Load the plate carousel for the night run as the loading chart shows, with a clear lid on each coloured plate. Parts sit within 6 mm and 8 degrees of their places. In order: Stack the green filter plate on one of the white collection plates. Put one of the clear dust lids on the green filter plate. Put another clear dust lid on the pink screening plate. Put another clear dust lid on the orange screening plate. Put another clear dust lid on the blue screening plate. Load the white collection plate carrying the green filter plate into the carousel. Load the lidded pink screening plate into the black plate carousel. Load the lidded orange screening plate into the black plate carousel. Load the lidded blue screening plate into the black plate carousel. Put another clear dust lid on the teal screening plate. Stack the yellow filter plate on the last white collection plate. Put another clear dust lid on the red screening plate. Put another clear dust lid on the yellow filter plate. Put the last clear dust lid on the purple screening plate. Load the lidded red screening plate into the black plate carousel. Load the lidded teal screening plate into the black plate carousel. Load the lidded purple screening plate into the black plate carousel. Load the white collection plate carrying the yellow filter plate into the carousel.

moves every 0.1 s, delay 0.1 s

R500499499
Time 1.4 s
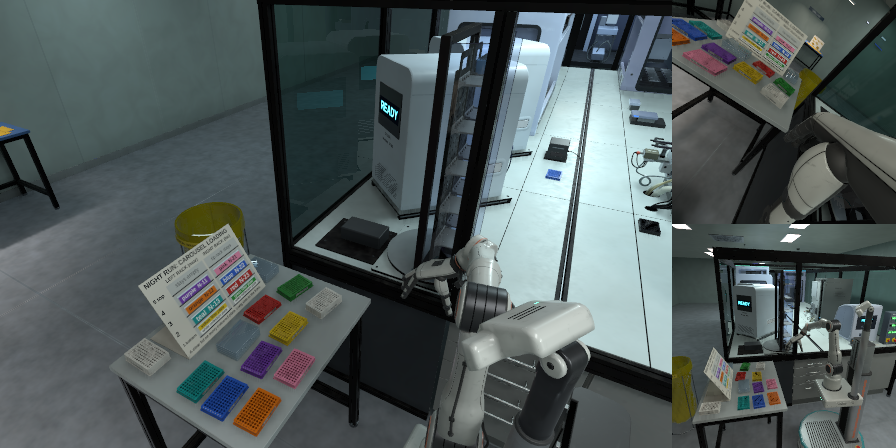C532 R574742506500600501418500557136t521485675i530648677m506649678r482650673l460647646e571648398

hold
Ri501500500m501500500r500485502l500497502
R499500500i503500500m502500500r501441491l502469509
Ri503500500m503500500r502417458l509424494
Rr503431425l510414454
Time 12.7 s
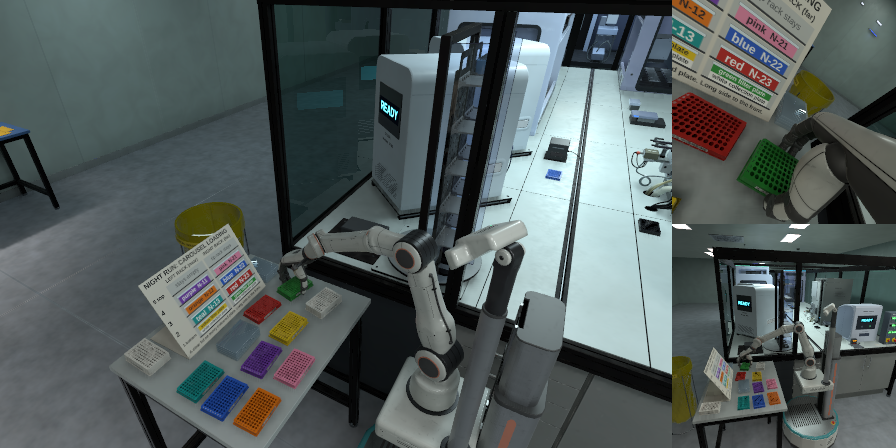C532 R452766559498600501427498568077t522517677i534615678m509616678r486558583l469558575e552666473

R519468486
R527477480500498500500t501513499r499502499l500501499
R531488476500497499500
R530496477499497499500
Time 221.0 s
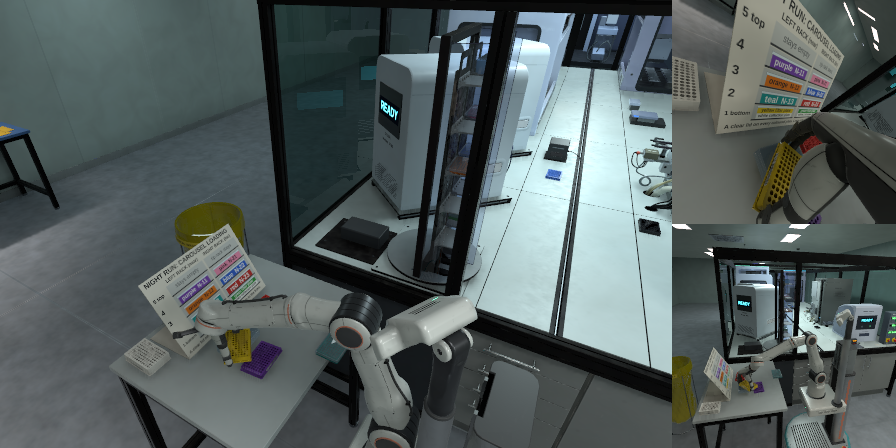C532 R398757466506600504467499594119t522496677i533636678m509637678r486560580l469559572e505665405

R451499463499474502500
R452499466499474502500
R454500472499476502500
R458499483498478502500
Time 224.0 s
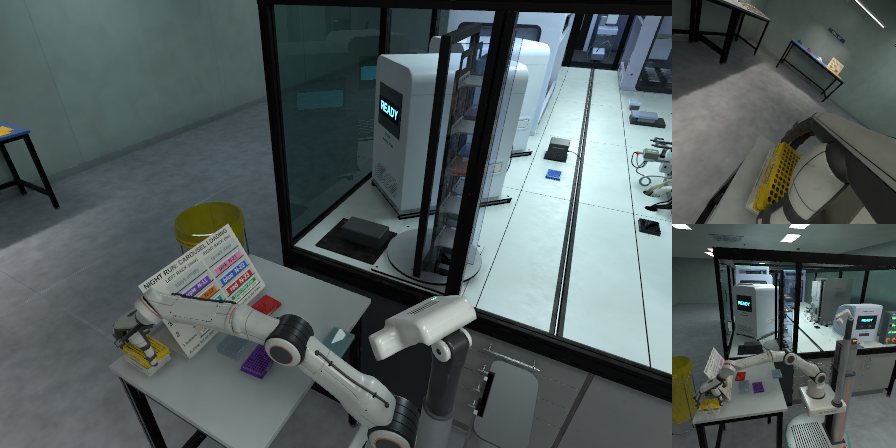C532 R335757466495600502415495553119t522496677i533636678m509637678r486560580l469559572e467693419

R500499500500500501500
R498499499
R497499499
R498500499501500499500
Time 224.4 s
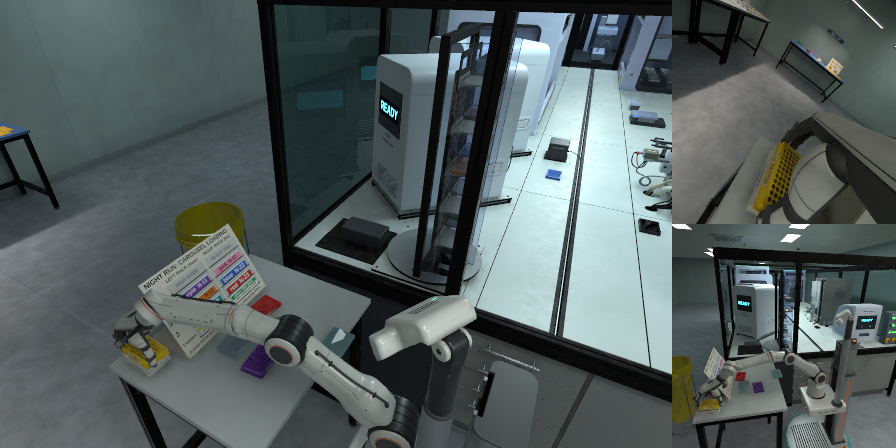C532 R333758466494600502415494553119t522496677i533636678m509637678r486560580l469559572e466694419

R499500500
R500502500501500497500
R500502499502500496500
R500502499502500496500
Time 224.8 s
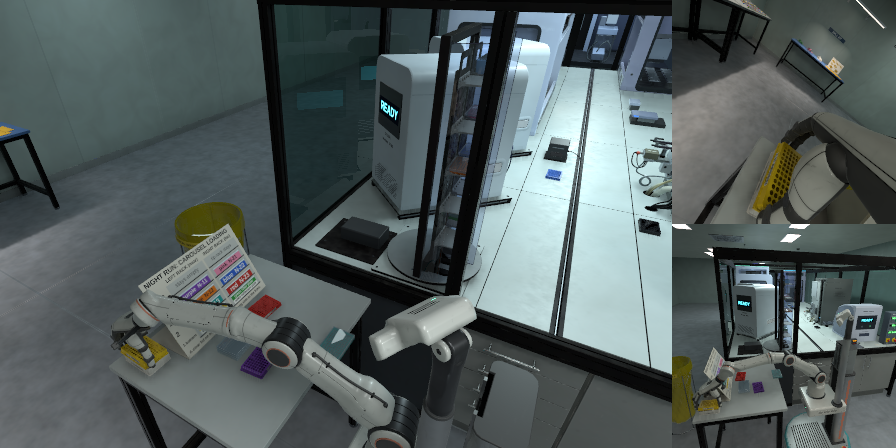C532 R333759466499600504415497553119t522496677i533636678m509637678r486560580l469559572e463697419

R500501499502499497500
R501500500
hold
hold
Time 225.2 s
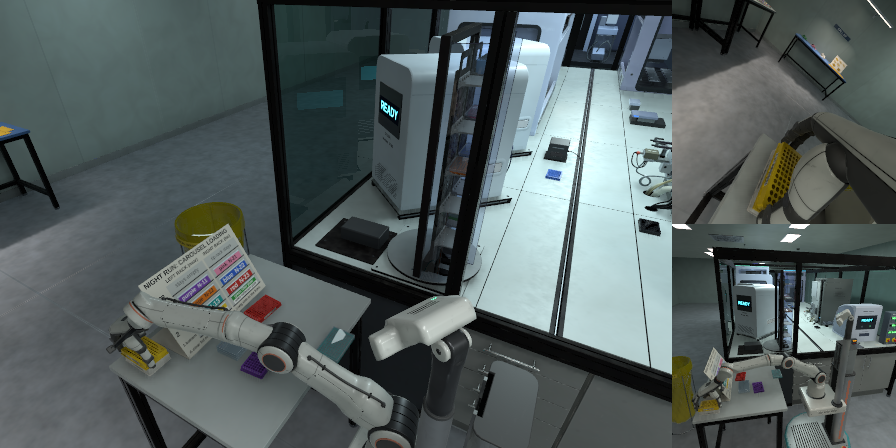C532 R333759466501600506415498552119t522496677i533636678m509637678r486560580l469559572e462699418

hold
R501500500t501510501i500494501m499495500r500501500
R501499500t500503500i500498500m500498500
Rt500499500i500501500m500501500r500499500
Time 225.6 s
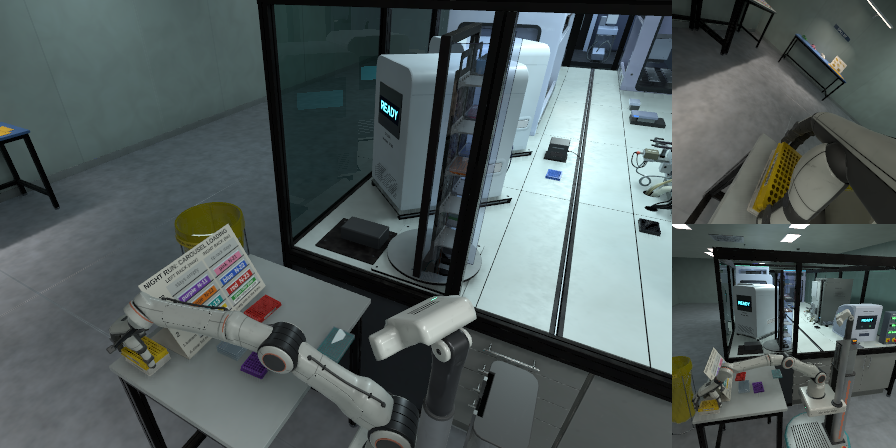C532 R333760466501600506415498552119t522496676i534636678m509637678r486560580l469559572e462699419

Ri500502500m500502500r500499500
Rt500499500i500502500m500502500
Rt500498500i500502500m500503500
Rt500495500i500505500m500505500r500500502l500499502
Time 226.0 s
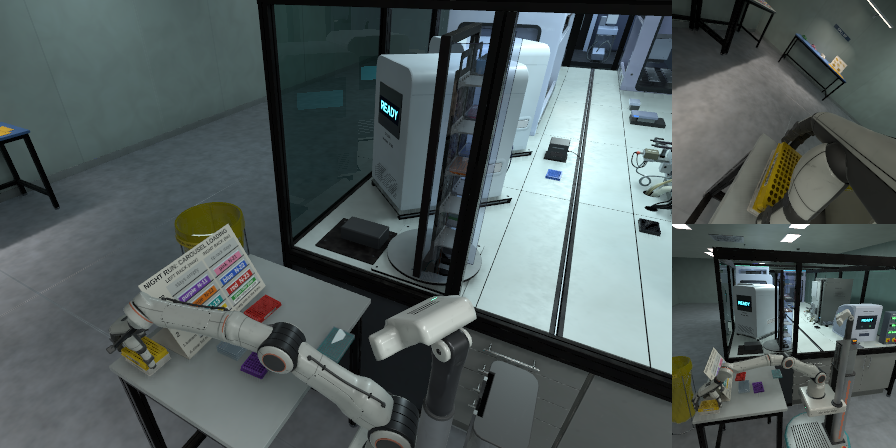C532 R333760466501600506415498552124t522494676i534638678m509639678r486560580l469559572e462699419

Rr500499503
Ri500503500r500498508l500499506
Rl502496506
Rl501498508
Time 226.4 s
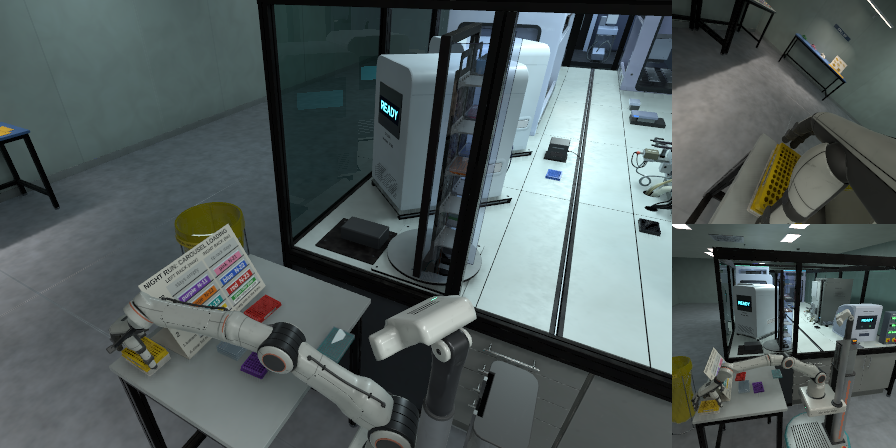C532 R333759466501600506415498552133t521489676i534644678m509643678r486558586l469558576e462700419

Rr500500503
R501496500r500500503l500501504
R501489500r500500503l501500502
R503482499t500504500i500496500m500497500r500500504l501499502
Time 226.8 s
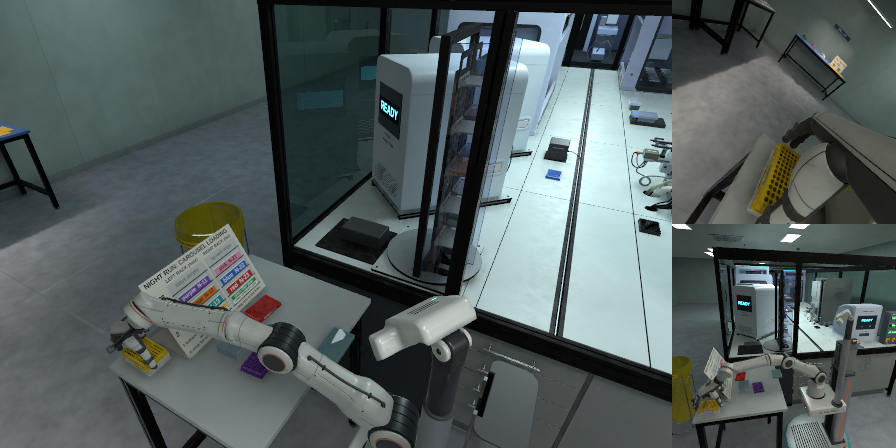C532 R333759466501600506415498552134t521489676i534644678m509643678r486557590l469556583e462700419

R513481491499498500500t500510500i500490500m500491500
R525484482499497500500t500513500i500487500m500488500
R534490479500496500500t500512500i500488500m500488500
R538496479500495500500t500503500i500498500m500498500
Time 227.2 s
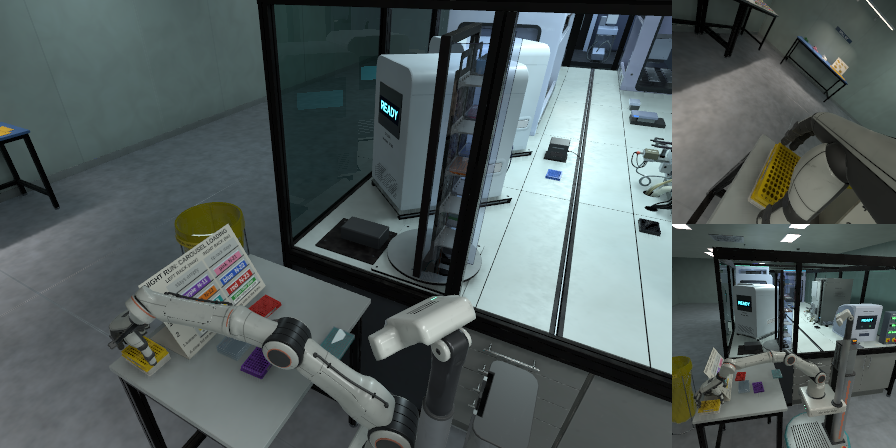C532 R342752459501600505413498549107t522502676i534630678m509631678r486557594l470555585e472686415

R542499481499495500500t500502500i500499500m500499500
R550499485498494499500t500501500i500499500
R557499490498494499500t500507500i500495500m500496500r500500499l500500499
R559499497498495499500t499501500i500499500m500499500r499500500
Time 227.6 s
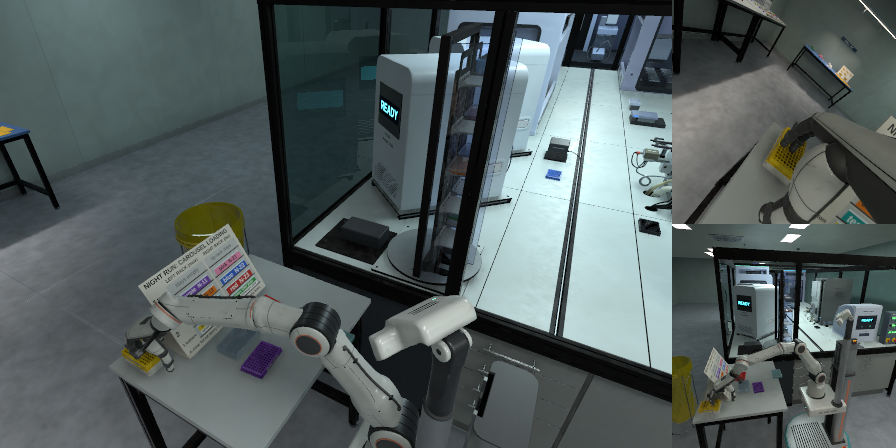C532 R359752453499600505409497542104t522504676i534628678m509630678r486557594l470555585e493670410

R558499504498496499500t500501500i500499500m500499500l500501500
R558499514498497499500m500498500r500500501
R555499524498499499500l501500500
R548499534498502499500
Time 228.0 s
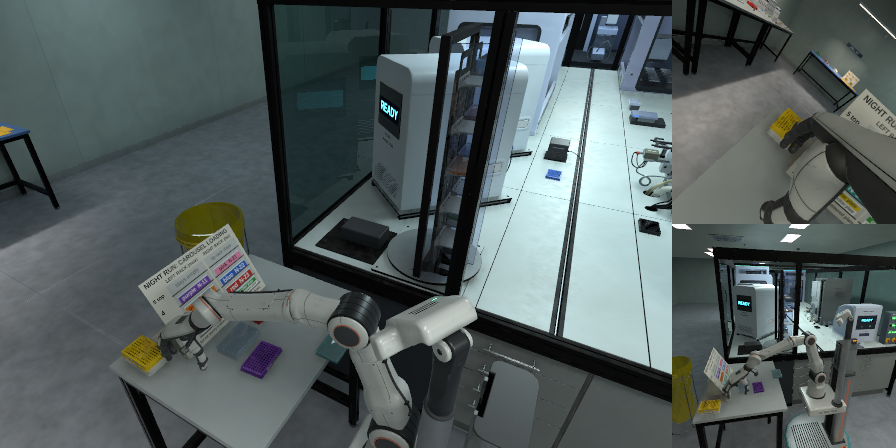C532 R387751458498600503407497537099t522506677i534627678m509627678r486557594l470556585e512663406

R541499540498504498500m500499500
R534500542498504498500
R528500540499505499500
R523502536500505499500
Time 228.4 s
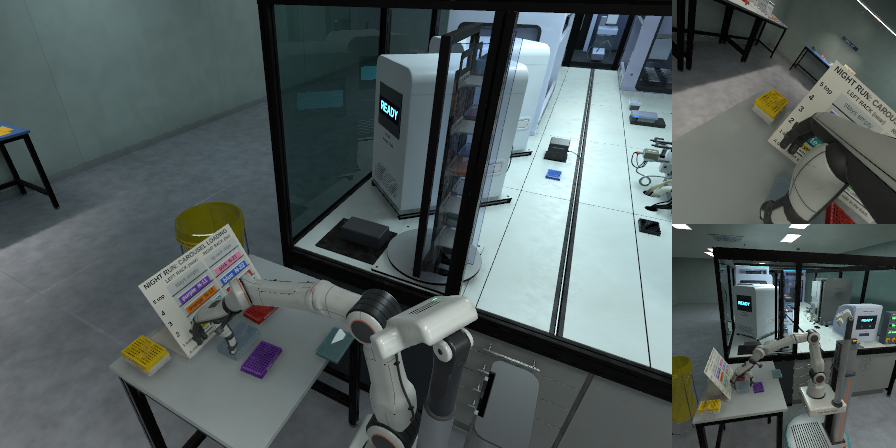C532 R401752473498600501409498542099t522506677i534626678m509627678r486557594l470555584e517662408

R519504529500504499500
R515507523500503499500
R511508516
R507507509
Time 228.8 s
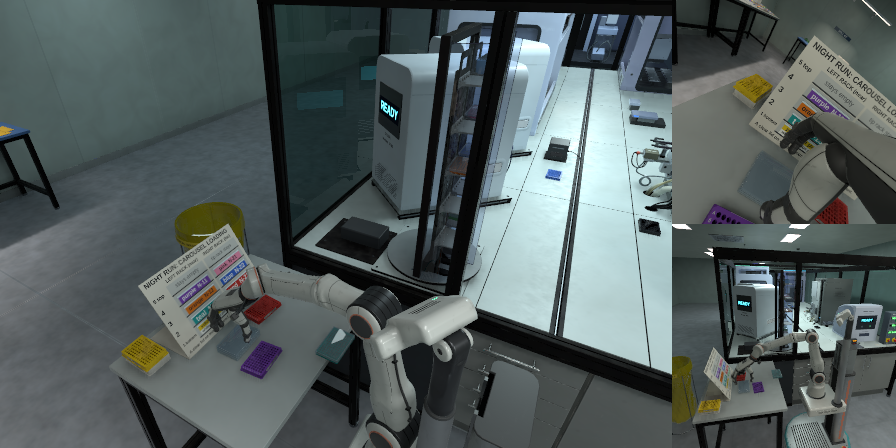C532 R409755486499600500411499547099t522506677i534626678m509626678r486557594l470555584e517662410

R504505504
R502502501500501500500
hold
hold
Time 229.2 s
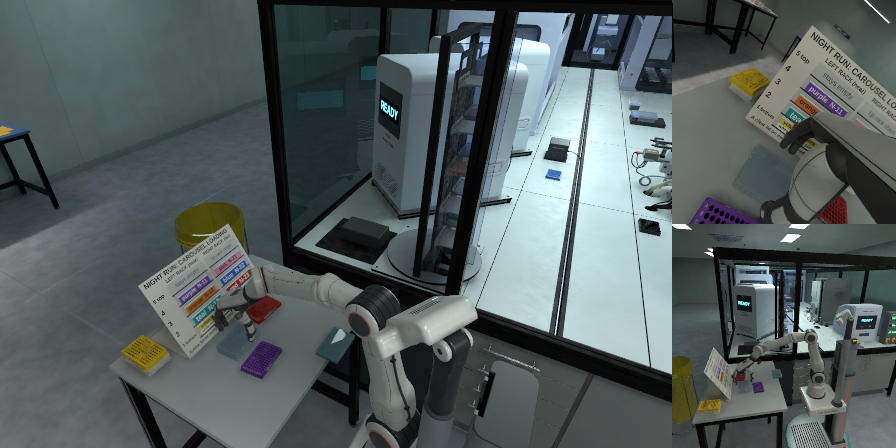C532 R410756487499600500412499547099t522506677i534626678m509626678r486557594l470555584e516663411

hold
hold
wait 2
R501506500
R501512501500499500500
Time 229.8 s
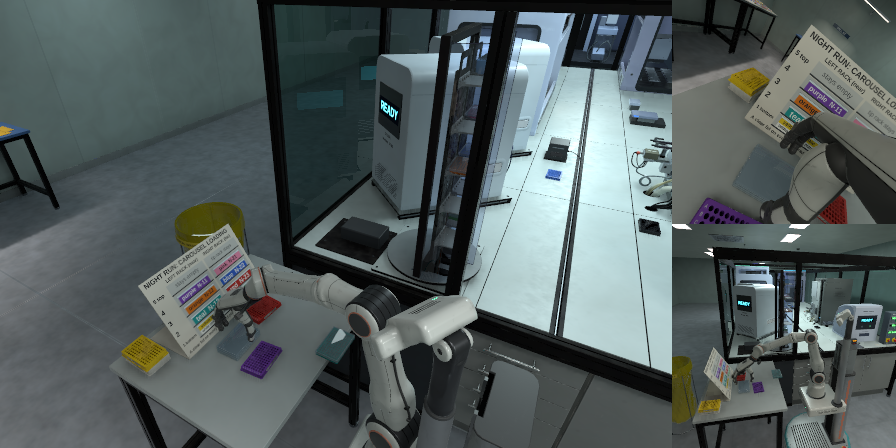C532 R410758487499600500412499547099t522506677i534626678m509626678r486557594l470555584e516663411

R500515502
R500512501
R501509500
R502505499
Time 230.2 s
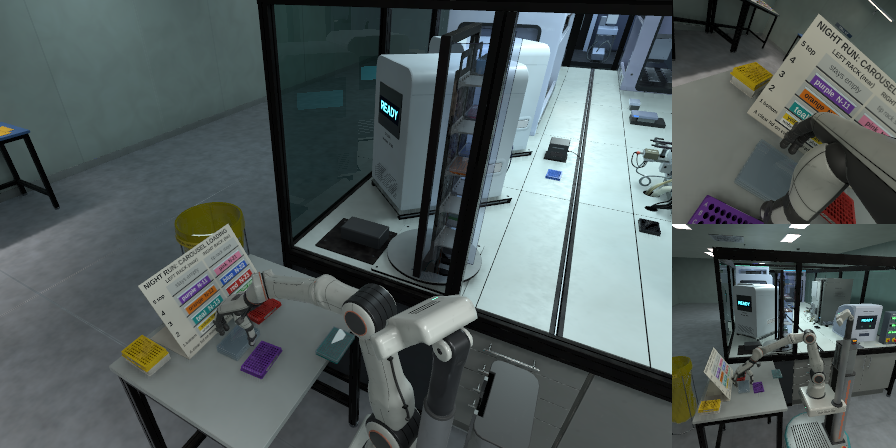C532 R409763488499600500411499547099t522506677i534626678m509626678r486557594l470555584e514663413

hold
hold
R500499500
Rt500506500i500494500m500494500
Rt500511500i500489500m500489500
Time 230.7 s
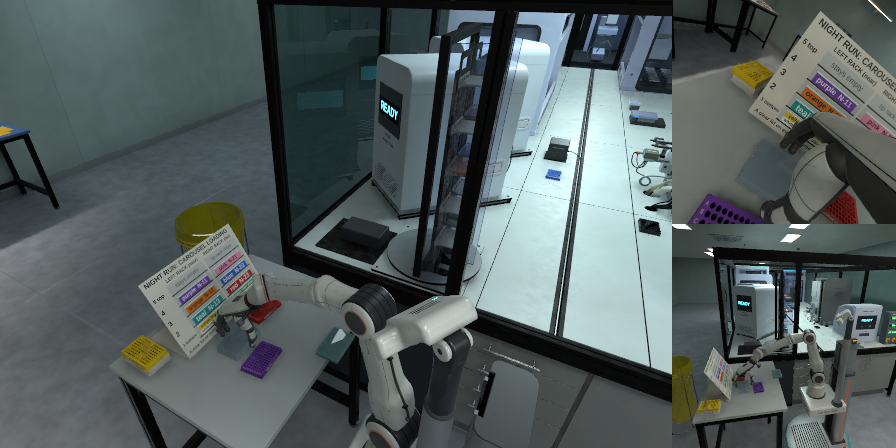C532 R409764488499600500412499547096t522508677i534625678m509625678r486557594l470555584e514663413

Rt500504500i500498500m500499500r500500499
Rt500505500i500498500m500498500r500500496l500500497
R501499500t500506500i500498500m500498500l501500496
Rt500505500r500500496
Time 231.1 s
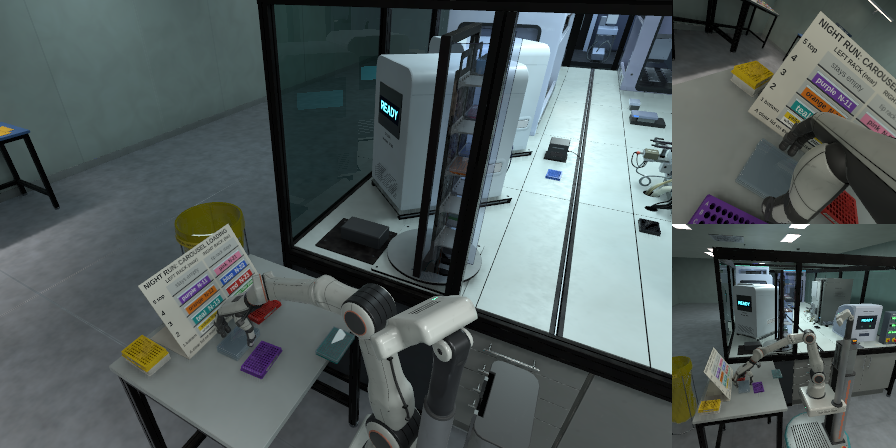C532 R409764488499600500412499547085t522514677i534620678m509621678r486557591l470555583e514663413

Rt500505500i500496500r500500496l501501496
Rr500500496
Rr500501496l500501497
Rl500501498
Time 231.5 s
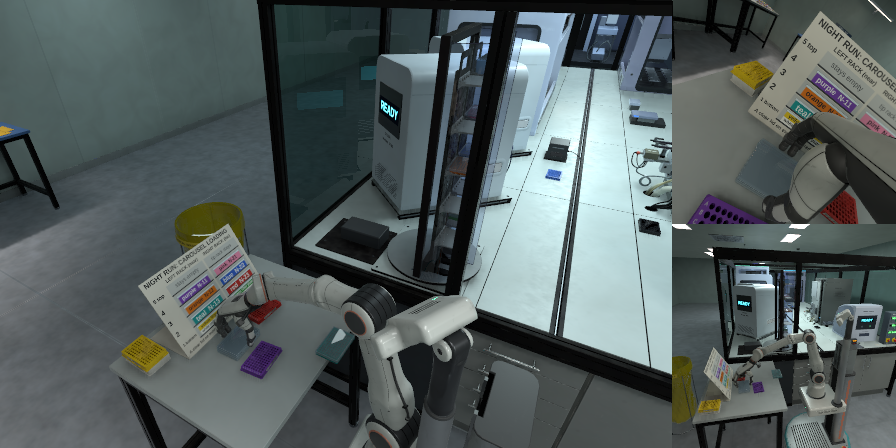C532 R409764488499600500412499547084t522514677i534619678m509620678r486557587l470556578e514663413

hold
Rt500503500i500499500m500499500
Rt501500500i500501500m500500501r500499501l500499501
R501498500t500499500m500501500
Rt500498500i500502500m500502500r500500501
R501500499t500497500i500502500m500503499
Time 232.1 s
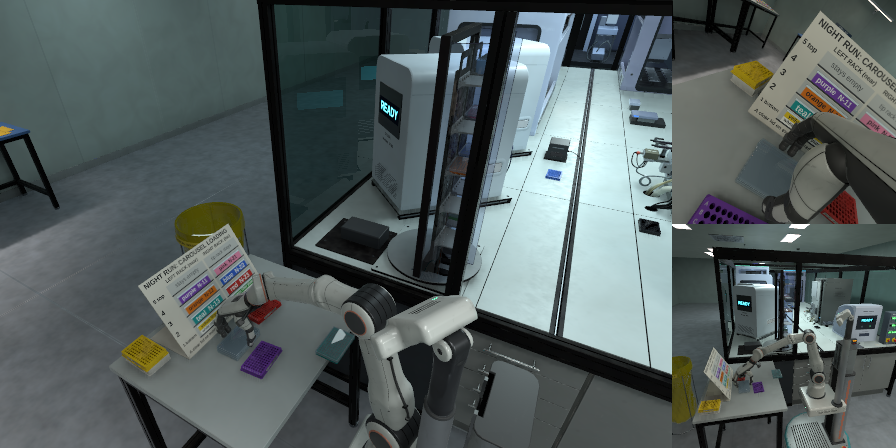C532 R409763488499600500412499547086t522513677i534620678m509621678r487557586l469556577e514663413

R501503499t500497500i500503500m500503500
R501503500t500505500i500495500m500495500r499500508l501499507
Rt500505500m500495500
Rt500505500m500495500
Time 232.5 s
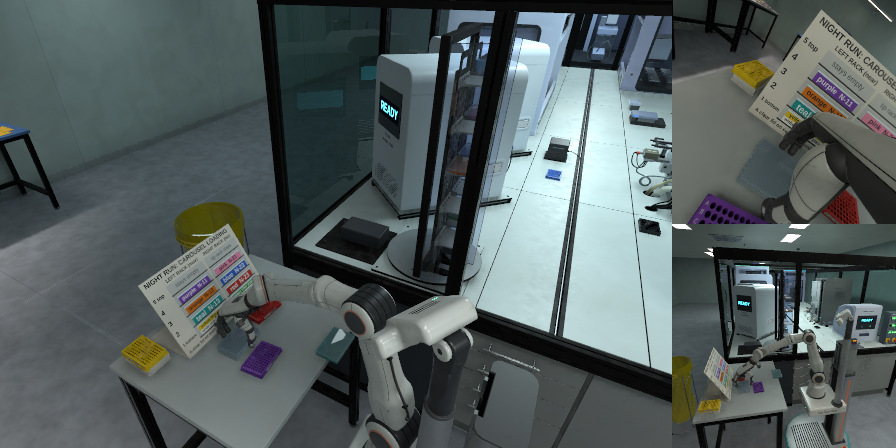C532 R410765488499600500412499547086t522513677i534620678m509620678r486557591l470555582e514663413

Rt500502500i500499500m500499500
Rt500506500i499498500m500498499r500500497l500501498
Rr500500496l501500496
Rr500500496l501500496
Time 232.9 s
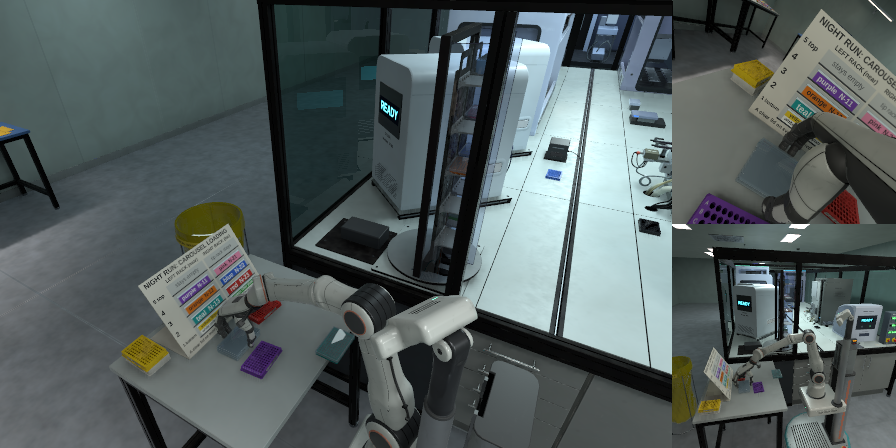C532 R410765488499600500412499547084t522514677i533619678m509619678r486557591l470556582e514663413

Rm500498500r500500496l501501496
Ri500497500r500500496l500501497
hold
Rr500501497l500501498
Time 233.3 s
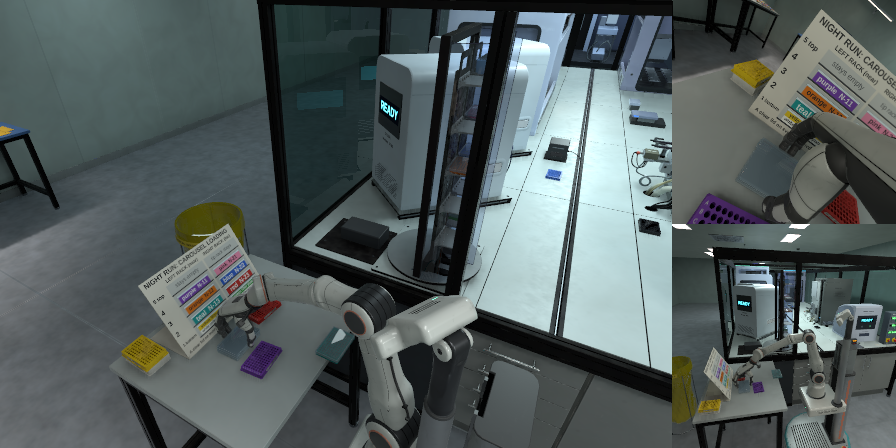C532 R410765488499600500412499547084t522514677i534619678m509620678r486557587l470557578e514663413

R501493500
R501483500
R504473509501501500500r500502498l500500499
R510469523500502500500
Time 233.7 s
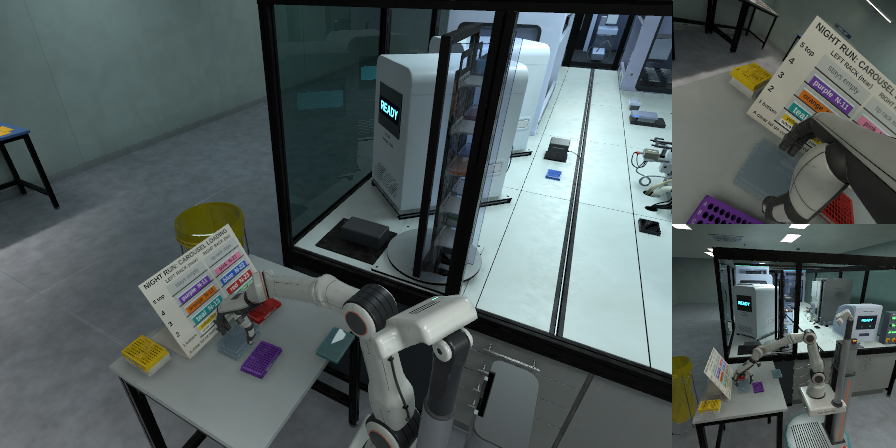C532 R410758489499600501412499547084t522514677i534619678m509620678r486558584l469558577e515663412

R516474539500504500500
R521487550500505500500
R522497554500505500500
R522501553500505500500
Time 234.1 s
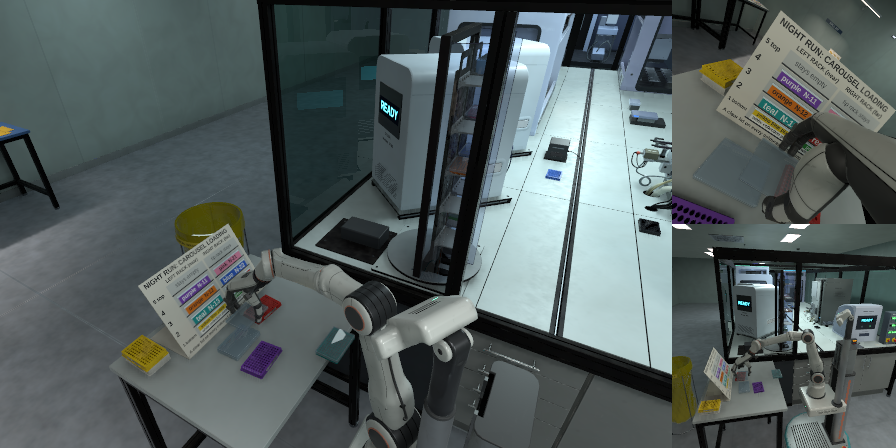C532 R419752513499600500415499553084t522514677i534619678m509620678r486560583l469557576e514665419

R519505545500504500500
R516511537501504500500
R511516526
R507518517501502500500
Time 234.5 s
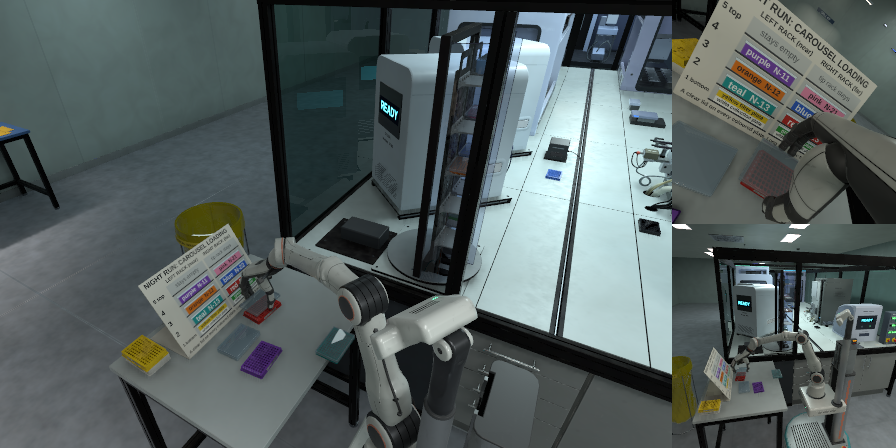C532 R424756527499600500418499557084t522514677i534619678m509620678r486560583l469557576e511669429

R505517509
R503511503
R501506500
R500502499
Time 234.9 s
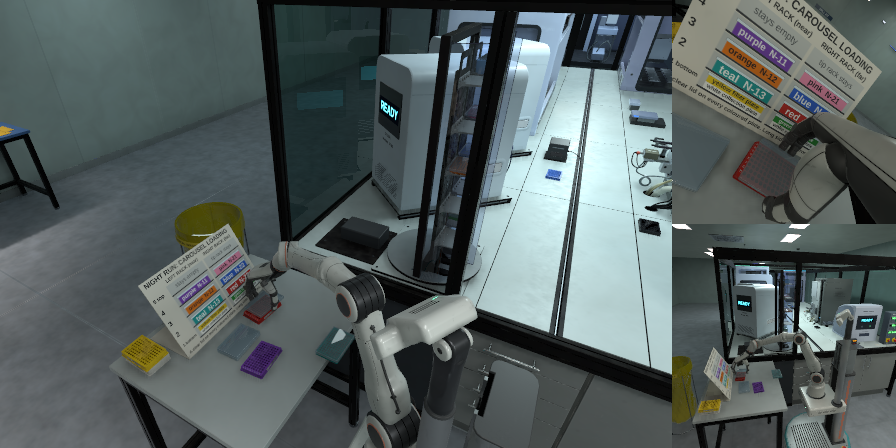C532 R426762530499600500418499558084t522514677i534619678m509620678r486560583l469557576e510670431

hold
hold
hold
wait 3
R500501498500500503500
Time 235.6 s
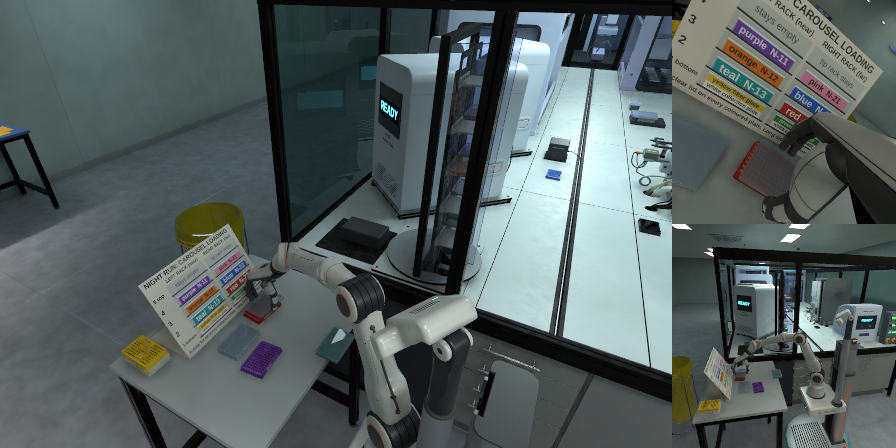C532 R425762530499600501418499558084t522514677i534619678m509620678r486560583l469557576e510670431

R500502498501500505500
R501503498501500506500
R500503498500500505500
R500504498500500503500
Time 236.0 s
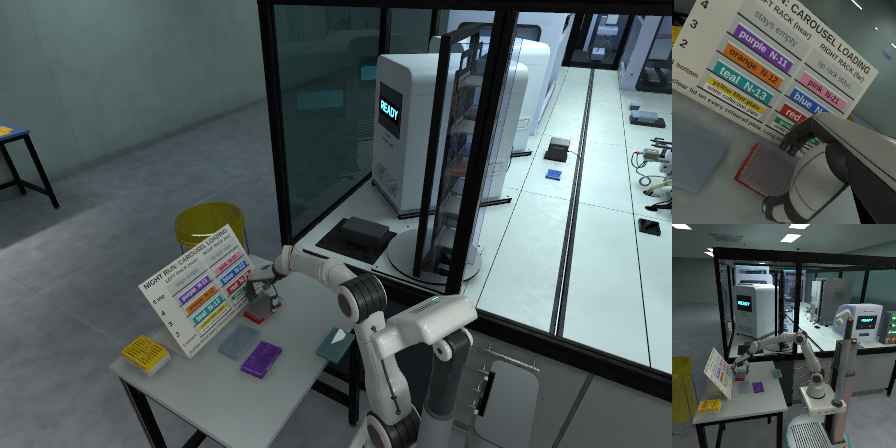C532 R425764529492600501419493558084t522514677i534619678m509620678r486560583l469557576e512669430

R501505499
R501503499
R499500499
R496499499
